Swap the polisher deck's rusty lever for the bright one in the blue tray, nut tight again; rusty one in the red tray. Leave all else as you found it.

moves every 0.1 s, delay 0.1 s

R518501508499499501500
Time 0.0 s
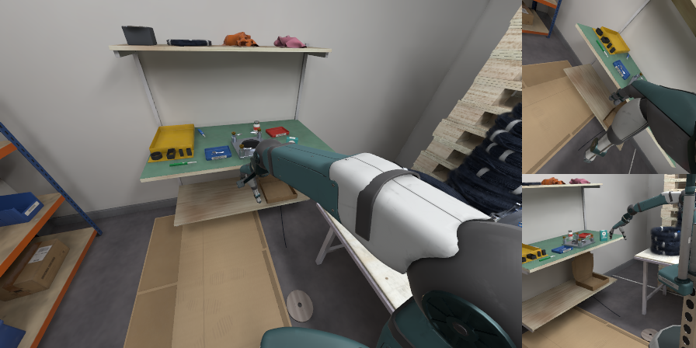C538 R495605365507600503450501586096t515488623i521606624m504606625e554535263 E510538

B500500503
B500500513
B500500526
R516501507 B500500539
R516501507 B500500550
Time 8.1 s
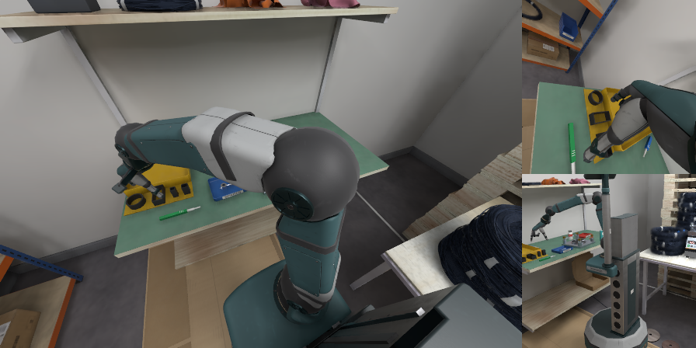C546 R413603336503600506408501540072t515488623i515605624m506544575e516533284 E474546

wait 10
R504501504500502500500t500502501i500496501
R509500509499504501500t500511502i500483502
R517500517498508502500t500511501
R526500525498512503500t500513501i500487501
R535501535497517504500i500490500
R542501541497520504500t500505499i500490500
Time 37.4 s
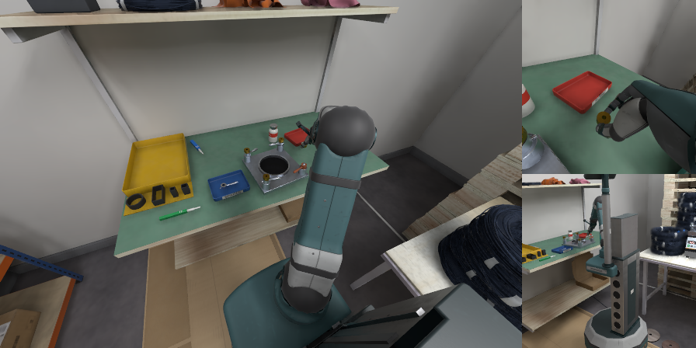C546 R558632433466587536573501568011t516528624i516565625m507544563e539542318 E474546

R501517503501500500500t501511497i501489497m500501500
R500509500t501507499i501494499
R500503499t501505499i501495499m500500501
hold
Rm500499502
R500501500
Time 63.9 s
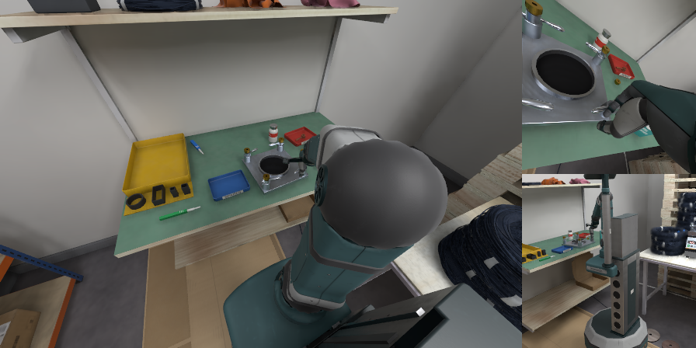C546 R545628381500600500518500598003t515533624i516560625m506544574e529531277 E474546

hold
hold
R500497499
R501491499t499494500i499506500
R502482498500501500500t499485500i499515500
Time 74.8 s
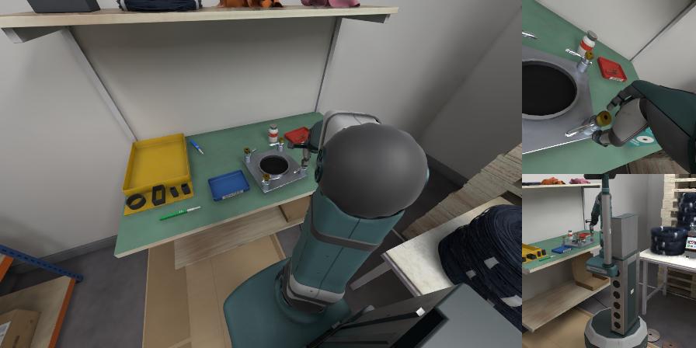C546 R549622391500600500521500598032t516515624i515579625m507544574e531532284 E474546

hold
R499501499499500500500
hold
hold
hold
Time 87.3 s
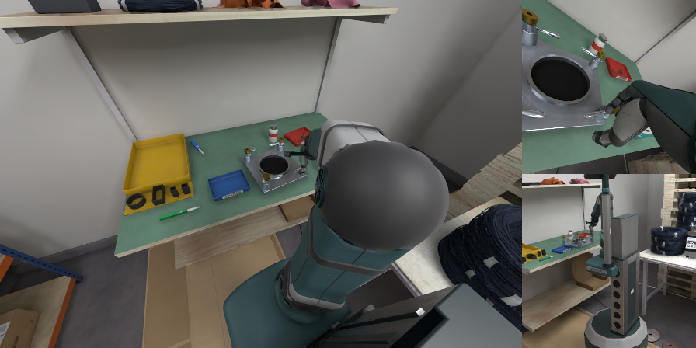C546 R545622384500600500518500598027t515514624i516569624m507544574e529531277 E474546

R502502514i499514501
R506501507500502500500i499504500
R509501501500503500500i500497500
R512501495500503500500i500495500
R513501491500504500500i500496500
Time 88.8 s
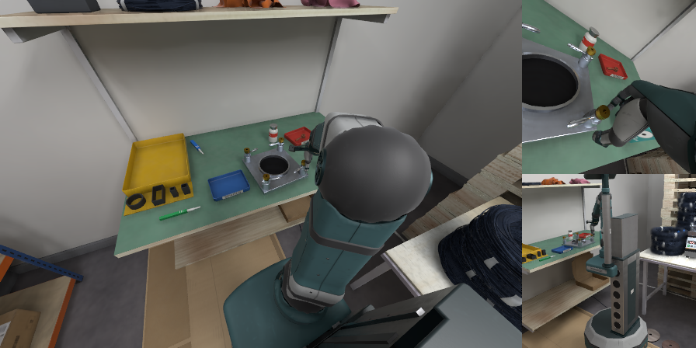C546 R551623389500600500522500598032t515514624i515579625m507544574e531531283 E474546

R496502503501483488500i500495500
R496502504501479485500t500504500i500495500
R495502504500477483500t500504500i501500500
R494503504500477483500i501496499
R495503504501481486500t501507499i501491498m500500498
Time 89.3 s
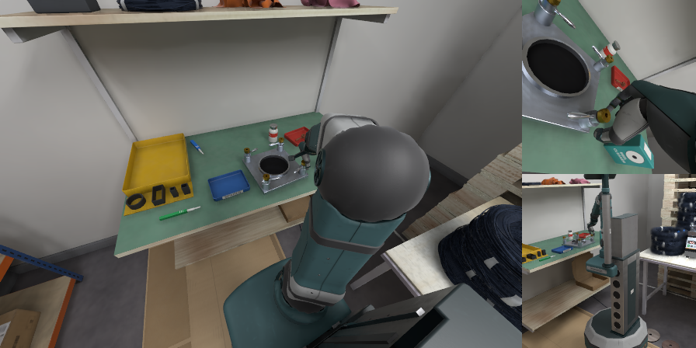C546 R550623391525597505487498599023t515520624i515574626m507544574e530532283 E474546

R496502503501486489500t501511498i501486497m500500497
Rt500501500i499500500m500500501
R499501500500498498500t500496501i499506502
Ri499508502m500500502
Ri500504501
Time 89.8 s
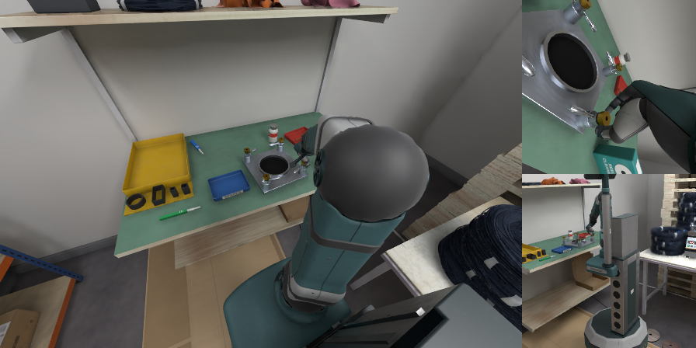C546 R549623392536593511470500595018t515524624i515571625m507544574e530532283 E474546

R500501500500500500500t500505500i500494500
hold
Rt500506500i500493500
Rt500504500i500493500
Rt500504500i500496500
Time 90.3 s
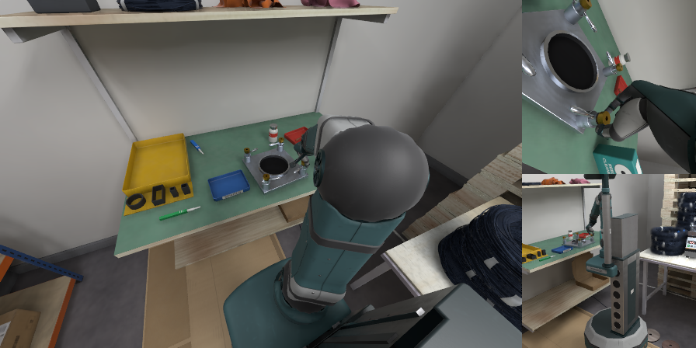C546 R549623392536593511470500595013t515527624i515567626m507544574e530532283 E474546

Rt501510497i502487496m500500499
Rt502523492i504476490m500500497
Rt503532486i506467484
R500501500500501501500t503531487i506469485m500500497
R500500500499505504500t502532487i506468485m500500497
R500500501498509508500t502531487m500500497
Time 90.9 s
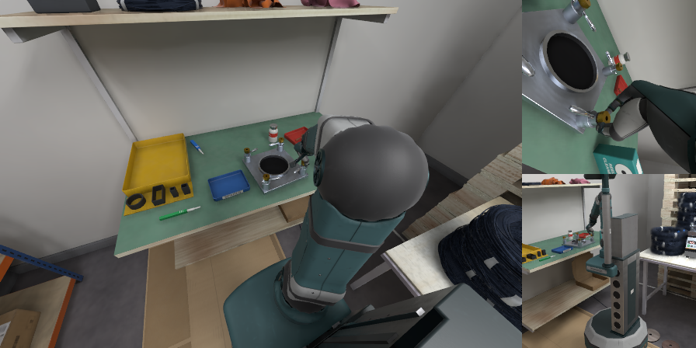C546 R549623392535593510471500596009t516530624i515564625m507544571e530532284 E474546

R501500501498514511500t502528489i505470487m500500497
R501500501498517513500t502524491i504475490m500500497
R502500501499518514500t503517495i502482494m500500497
R502500500500519514500t504516495i501483494m500500497
R502500500500519513500t506520494i501480493m500500497
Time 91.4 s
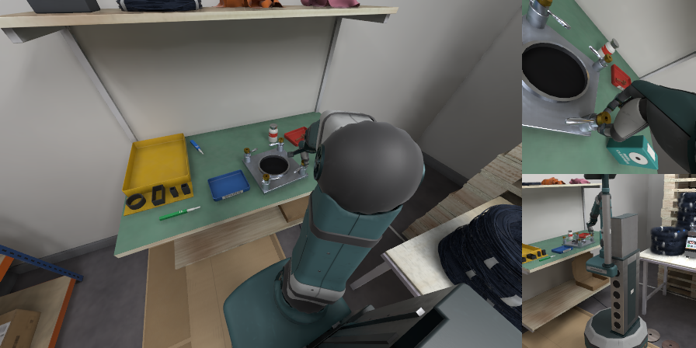C546 R549623392515599501499500600009t512529624i517563625m507544566e531532286 E474546

R502501500501519513500t507517495i502484495
R503501499502519513500t508520493i503481493m500501498
R503501498503519513500t509524492i503478492
R503501498504519513500t509527490i503475489
R503501498506519513500t511529489i504472488
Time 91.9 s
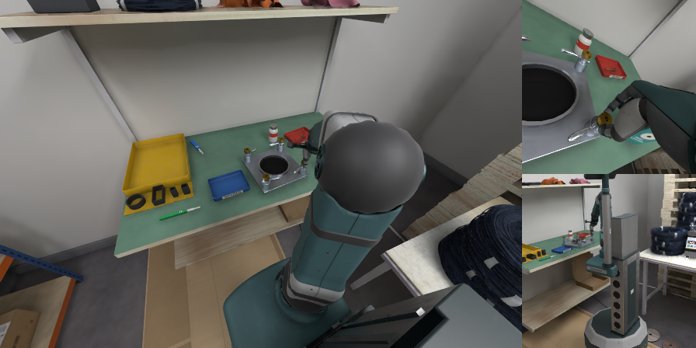C546 R549623392492600503532500595009t510530624i516563625m507545563e531532286 E474546

R503501498507519512500t512532487i504469485
R501501498507518512500i500469485
R502501498507516511500t514531486
R503501497506513509500t516531487i505470486
R502501498504508505500
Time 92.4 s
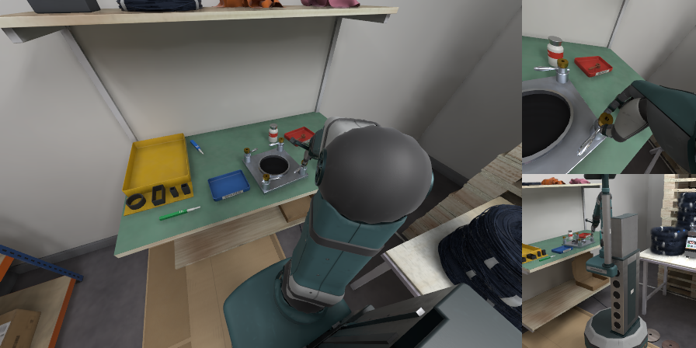C546 R549623392474595519560500580008t508531623i516563625m507545563e530531283 E474546

hold
R502501499t517531487
hold
hold
Rt517532486
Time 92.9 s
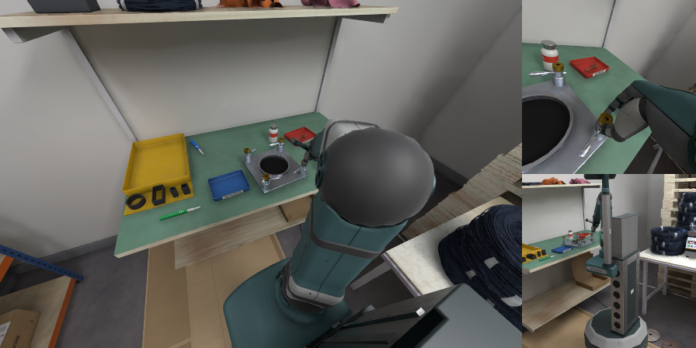C546 R549623392472593523563500578008t510531623i516563625m507545563e530531282 E474546

hold
R503501499
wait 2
Rt513525491i504477491
Rt505509498i501492498
R502501499t500499500i499501500
Rt500497500i499503500
Rt500495500i499505500
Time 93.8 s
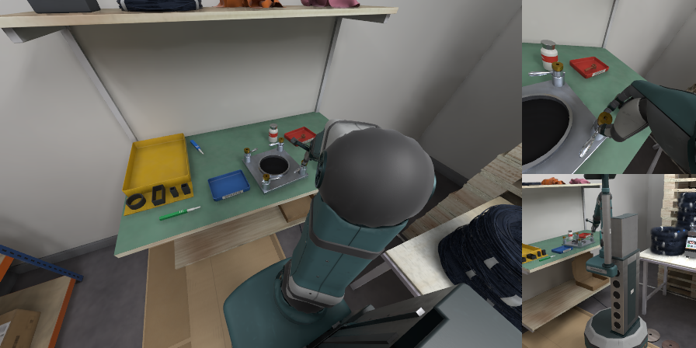C546 R550623392472593523563500578011t511529624i516565626m507545563e530531282 E474546

Rt502492500i499508499m500499505
Rt503493500m500499506
Rt503496501i499503500m499500507
R500500500t502495500i500505500m499500506
R500496500t501488500i500512500m500500505
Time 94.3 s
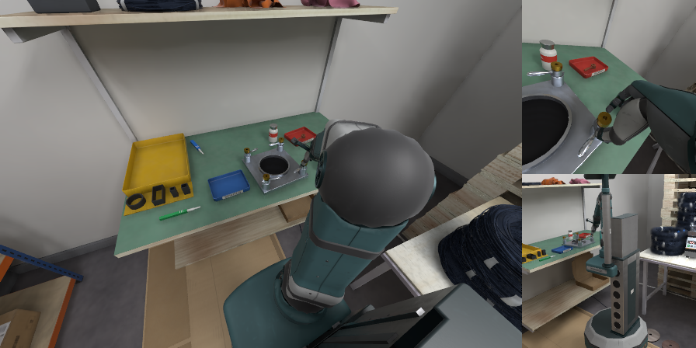C546 R550623392472593523563500577023t514521624i515573625m506544569e530531282 E474546

R500491500t501495500i500505500m500500502
R500484499t501487500i500513500m500500502
R500477498501501501500
R499470494503504503500i500508500
R499467491504506504500m500500501
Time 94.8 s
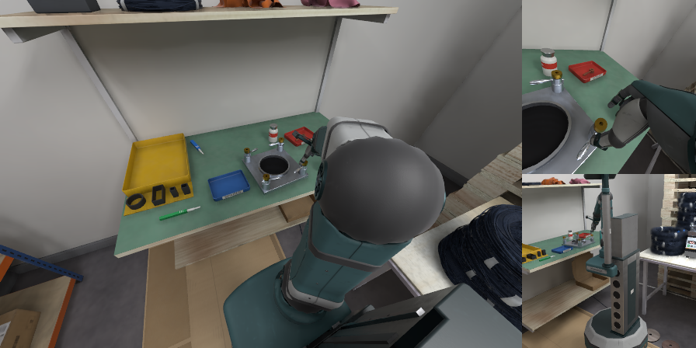C546 R550615391472593524565500576044t515506624i515588625m506544573e529531278 E474546

R499467490504507505500
R499470491504506505500
R499478493503504503500
R499487495502503502500
R499495498
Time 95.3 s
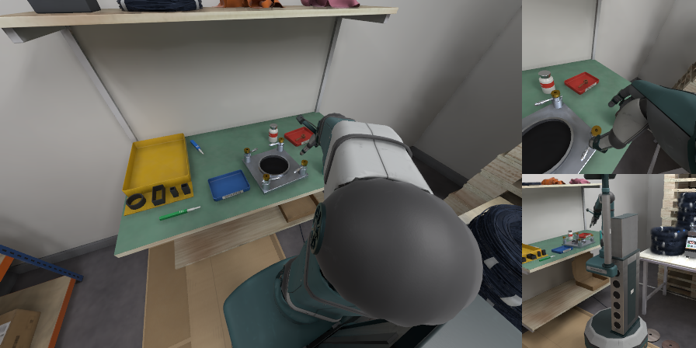C546 R549600387468589533572500570047t515504624i515589625m506544574e526532265 E474546

hold
hold
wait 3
R499501501500500500500
hold
hold
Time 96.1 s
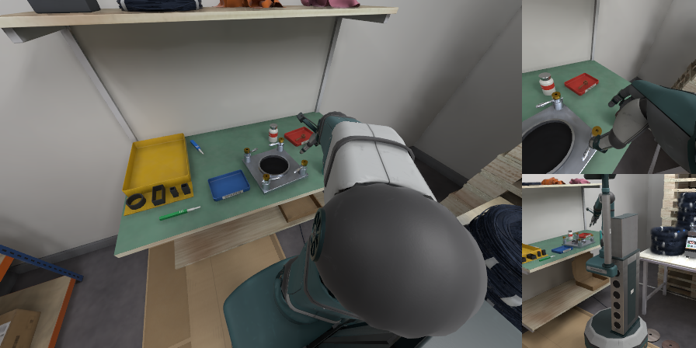C546 R549599387468588534572500569047t515504624i515589625m506544574e526532264 E474546

R500502500
hold
hold
hold
hold
hold
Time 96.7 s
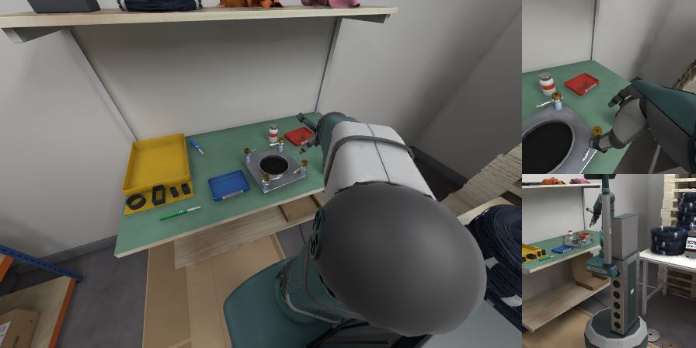C546 R549599387468588534572500569047t515504624i515589625m506544574e526532264 E474546

hold
hold
hold
hold
hold
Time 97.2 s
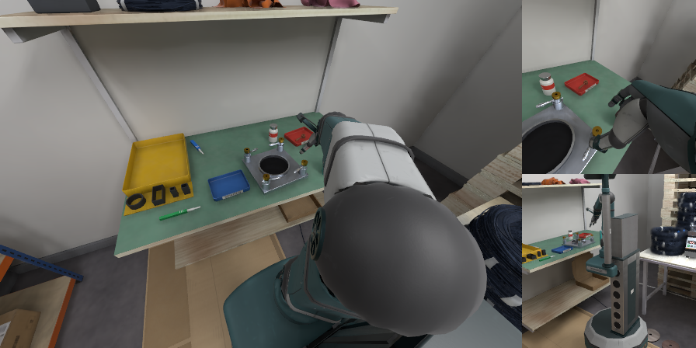C546 R549599387468588534572500569047t515504624i515589625m506544574e526532264 E474546

done
